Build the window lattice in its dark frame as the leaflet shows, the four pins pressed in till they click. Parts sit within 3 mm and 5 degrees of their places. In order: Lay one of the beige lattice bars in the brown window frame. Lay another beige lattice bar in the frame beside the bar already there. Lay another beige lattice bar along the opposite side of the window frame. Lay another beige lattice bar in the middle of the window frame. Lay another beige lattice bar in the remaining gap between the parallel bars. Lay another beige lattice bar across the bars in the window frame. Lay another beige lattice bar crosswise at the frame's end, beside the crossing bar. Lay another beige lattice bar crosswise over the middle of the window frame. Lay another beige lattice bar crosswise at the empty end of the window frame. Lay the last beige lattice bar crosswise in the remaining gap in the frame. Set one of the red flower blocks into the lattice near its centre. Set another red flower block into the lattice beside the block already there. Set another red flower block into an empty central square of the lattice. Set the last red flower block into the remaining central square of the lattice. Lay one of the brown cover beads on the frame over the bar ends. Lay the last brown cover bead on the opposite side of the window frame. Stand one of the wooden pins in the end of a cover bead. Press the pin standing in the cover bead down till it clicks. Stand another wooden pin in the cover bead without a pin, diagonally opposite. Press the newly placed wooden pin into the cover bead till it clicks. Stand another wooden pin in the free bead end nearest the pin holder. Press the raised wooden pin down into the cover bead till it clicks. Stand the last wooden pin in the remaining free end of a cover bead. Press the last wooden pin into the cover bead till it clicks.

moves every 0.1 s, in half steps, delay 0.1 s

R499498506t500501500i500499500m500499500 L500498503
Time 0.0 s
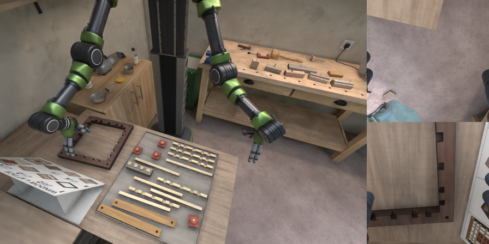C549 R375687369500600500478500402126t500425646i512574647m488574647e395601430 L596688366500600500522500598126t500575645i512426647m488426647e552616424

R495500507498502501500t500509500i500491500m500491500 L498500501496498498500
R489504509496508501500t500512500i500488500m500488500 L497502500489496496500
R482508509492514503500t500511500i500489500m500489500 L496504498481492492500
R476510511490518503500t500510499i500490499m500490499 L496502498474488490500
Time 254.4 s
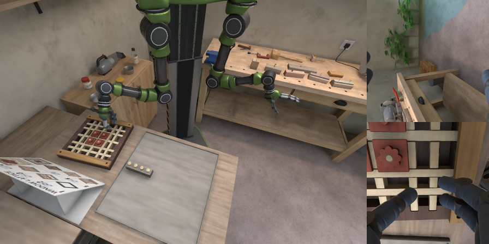C549 R402699406500600505511495599025t500479646i512521647m488521647e474677457 L671685444581542459463591519126t500575645i512426647m488426647e561677499

R576498382499482498500
R576498382499482498500
R576498382497482500500
R576498382497482500500
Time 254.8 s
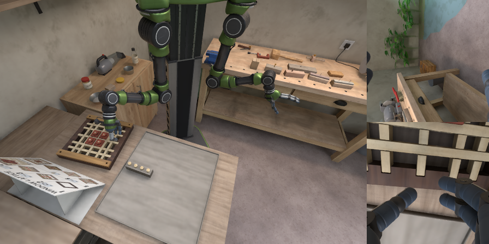C549 R415699386499600505500495600026t500478646i512521647m488521647e471678456 L671685444581542459463591519126t500575645i512426647m488426647e561677499

R574498384497482500500
R571498389497482500500
R565500395498482497500
R556506413498486497500
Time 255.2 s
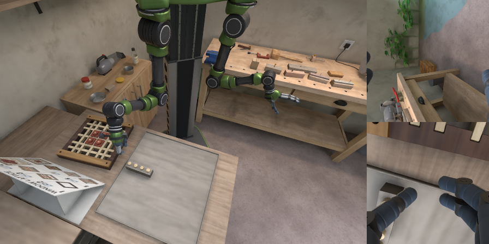C549 R428699365499600504489495599026t500478646i512521647m488521647e466677449 L671685444581542459463591519126t500575645i512426647m488426647e561677499

R544512433499490498500
R528516458497494500500
R513516477497496500500
hold
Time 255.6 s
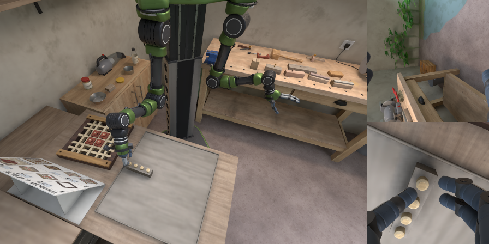C549 R437701352499600504482496598026t500478646i512521647m488521647e464677442 L671685443581542459463591519126t500575645i512426647m488426647e561677499

hold
hold
R501500502
hold
hold
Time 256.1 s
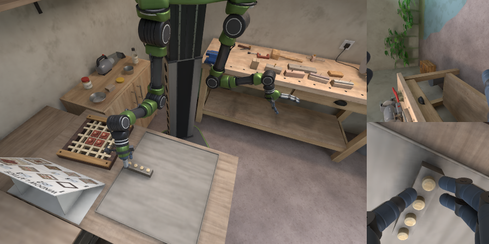C549 R437702351499600503482497598026t500478646i512521647m488521647e464676441 L671685444581542459463591519126t500575645i512426647m488426647e561677499

hold
R500504503
R497510502
R498518501
R498522501
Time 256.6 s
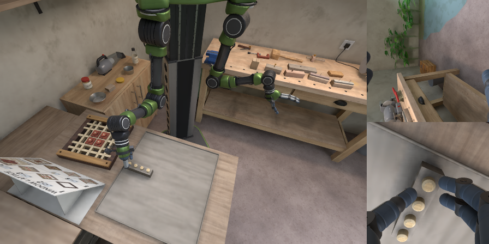C549 R437704351499600503482497598026t500478646i512521647m488521647e464677442 L671685444581542459463591519126t500575645i512426647m488426647e561677499

R500520503
R500518503
hold
R501506502
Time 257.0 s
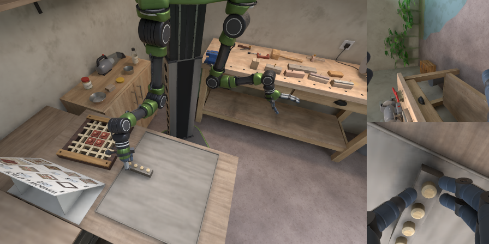C549 R437707351499600503482497598026t500478646i512521647m488521647e465677443 L671685444581542459463591519126t500575645i512426647m488426647e561677499

R501502502
hold
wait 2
Rt500506500i500494500m500494500
hold
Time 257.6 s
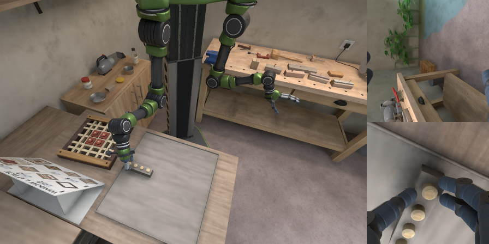C549 R437708351499600503482497598026t500478646i512521647m488521647e465677443 L671685444581542459463591519126t500575645i512426647m488426647e561677499

Rm500494500
Rt500499500i500494500m500494500
Ri500494500m500499500
Ri500494499
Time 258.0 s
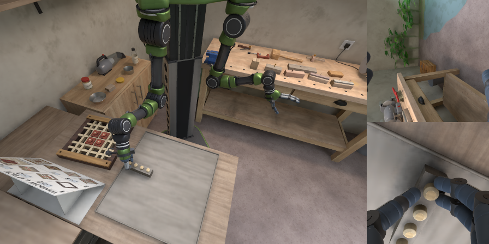C549 R437708351499600503482497598016t500483646i512515647m488515647e465677443 L671685444581542459463591519126t500575645i512426647m488426647e561677499

Rt500507498i500498499m500497499
Rt500512496i500495497m500492497
Rt500515494i500492496m500489496
R500500503t500509497i500495498m500493497
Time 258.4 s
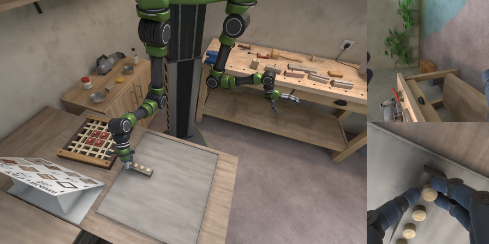C549 R437708351499600503482497598012t500484645i512512646m488514647e465677443 L671685444581542459463591519126t500575645i512426647m488426647e561677499

Ri500495498m500492497
Rt500507498i500494498m500491497
Rt500508497m500490496
Rt500509496i500493497
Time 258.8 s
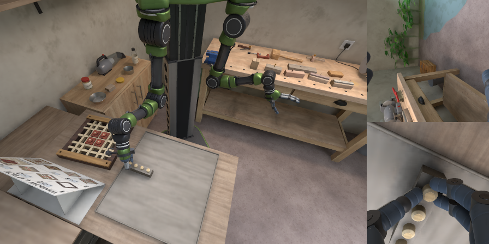C549 R437708351499600503482497598009t500486644i512511646m488513647e465677443 L671685444581542459463591519126t500575645i512426647m488426647e561677499

Rt500510496i500493497m500489496
Rt500511496i500492497
Rm500488495
Rt500512496i500491497m500487495
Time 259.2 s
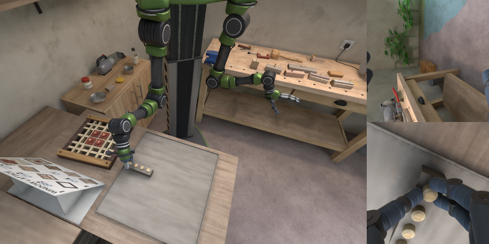C549 R437708351499600503482497598008t500487644i512510646m488513647e465677443 L671685444581542459463591519126t500575645i512426647m488426647e561677499

R500492503t500512495
R500478503
R497458502
R491438502
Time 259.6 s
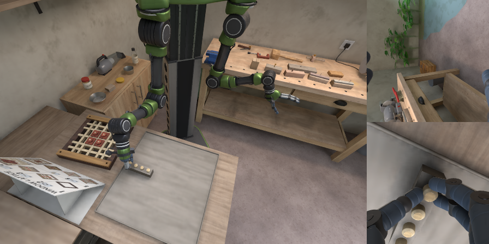C549 R437707351499600503482497598007t500487644i512510646m488513647e465677443 L671685444581542459463591519126t500575645i512426647m488426647e561677499

R467440506500498500500
R427456514
R392478521502496499500
R373490523
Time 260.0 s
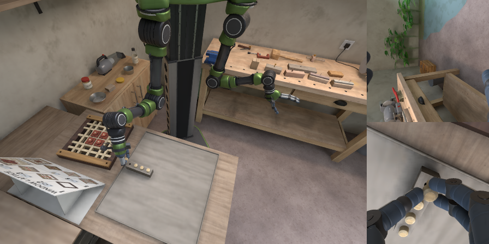C549 R432698352499600503481497598007t500487644i512510646m488513647e462676439 L671685444581542459463591519126t500575645i512426647m488426647e561677499

R369498524500496500500
R369498524500496500500
R369498524501496502500
R369498524500496503500
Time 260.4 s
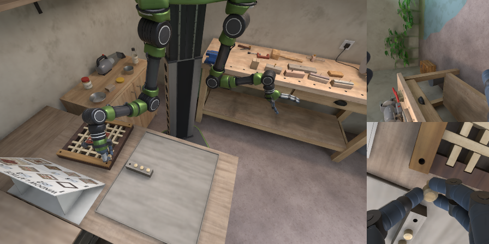C549 R410697355500600503479497598007t500487644i512510646m488513647e454674434 L671685444581542459463591519126t500575645i512426647m488426647e561677499

R369498524500496503500
R369498524498494501500
R367496525
R370498525500496500500i500494497m500486494
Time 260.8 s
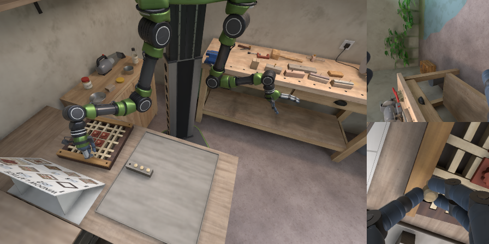C549 R387697359499600503476497597007t500487644i512509646m488513647e442670429 L671685444581542459463591519126t500575645i512426647m488426647e561677499

R370498525501496502500
R370498525501496502500
R372496524500496503500
R379496524498496501500
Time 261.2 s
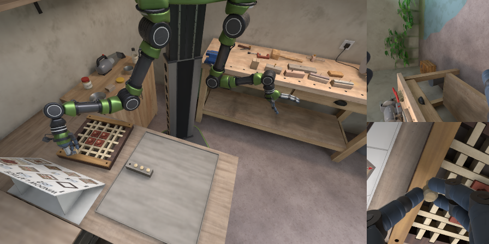C549 R364697362500600504473496596007t500487644i512509645m488513647e427662425 L671685444581542459463591519126t500575645i512426647m488426647e561677499

R395498521498496501500
R414504517
R439510512
R463514508
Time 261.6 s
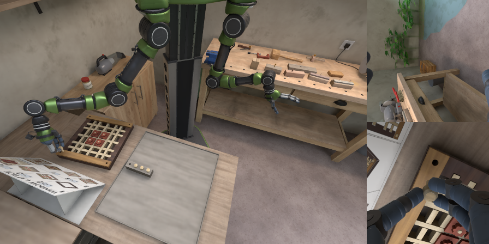C549 R344697366500600503471497596007t500487644i512509645m488513647e414652423 L671685444581541459463591519126t500575645i512426647m488426647e561677499

R484512505
hold
hold
R502498503
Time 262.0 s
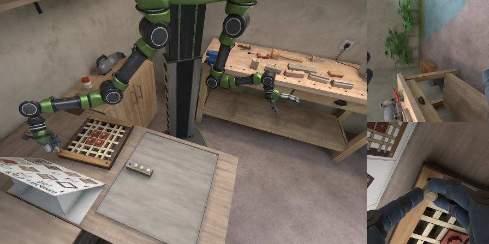C549 R339700366499600503471497596007t500487644i512509645m488513647e410649423 L671685444581542459463591519126t500575645i512426647m488426647e561677499

hold
hold
hold
hold
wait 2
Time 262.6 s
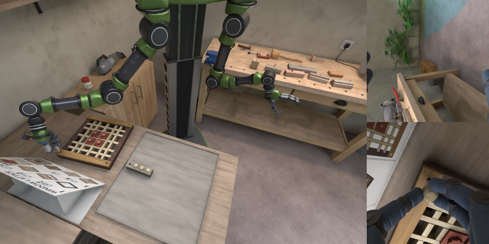C549 R339700366499600503471497596007t500487644i512509645m488513647e410649423 L671685444581542459463591519126t500575645i512426647m488426647e561677499

R502496503
hold
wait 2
R502500503502498499500
R501500504505498496500
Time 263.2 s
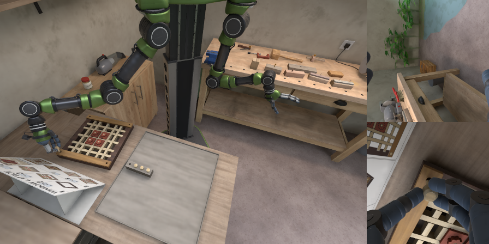C549 R339699366499600503471497596007t500487644i512509645m488513647e410650423 L671685444581542459463591519126t500575645i512426647m488426647e561677499

R501504504505500493500
R500506503
R501508502
R501510502t500510496m500485493
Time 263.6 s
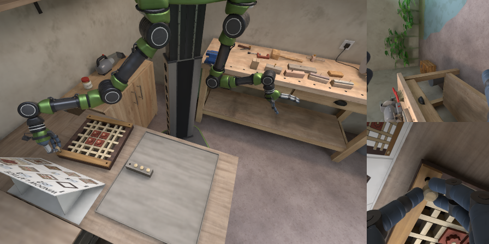C549 R339700367502600506471495595007t500487644i512509645m488513647e409648422 L671685444581542459463591519126t500575645i512426647m488426647e561677499

R502510503
R502510503
R502510503
R501510502
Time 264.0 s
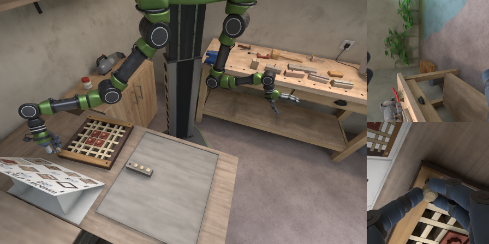C549 R339702367502600506471495596007t500487644i512510645m488512646e409648422 L671685444581542459463591519126t500575645i512426647m488426647e561677499

R501512502
R501512502
R501512502
R502514503
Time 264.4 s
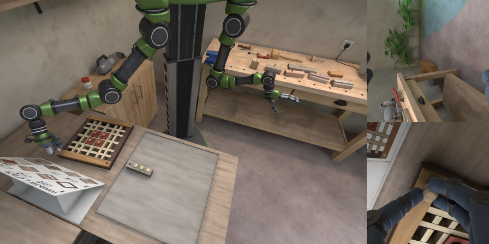C549 R339705367502600506471495596007t500487644i512510645m488512646e409648422 L671685444581542459463591519126t500575645i512426647m488426647e561677499

R502514503
hold
R501500502500500500500
Rt500512496m500487495
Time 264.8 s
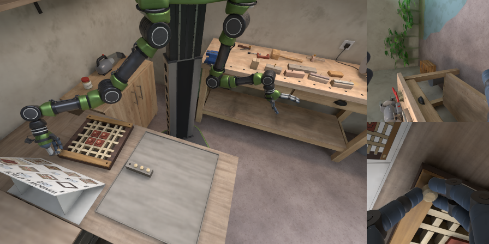C549 R339706367502600505471495596007t500487644i512509645m488512646e409647422 L671685444581542459463591519126t500575645i512426647m488426647e561677499

hold
hold
R502500503
hold
Rt500511495
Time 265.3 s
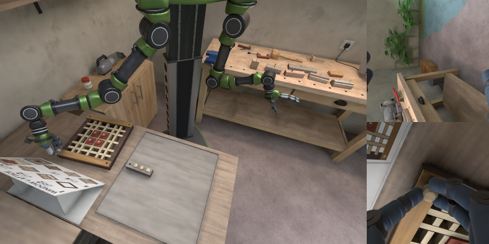C549 R339705366502600505471495595007t500487645i512510645m488512646e409648422 L671685444581542459463591519126t500575645i512426647m488426647e561677499

R502500506t500505498i500497499m500494498
R502500506502500499500t500499500i500501500m500501500
Rt500498500i500502500m500502500
R502500503t500497500i500503500m500503500
Rt500497500i500504500m500504500
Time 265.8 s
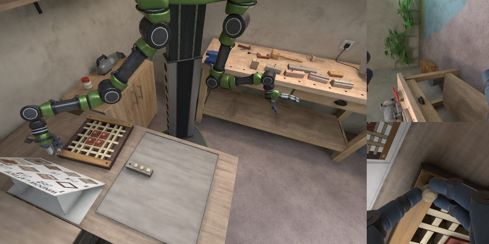C549 R339705367502600506471495595010t500485645i512510645m488514646e409647422 L671685444581542459463591519126t500575645i512426647m488426647e561677499

Rt500495500i500508500m500506500
R501496502i500509501
Ri500506501
hold
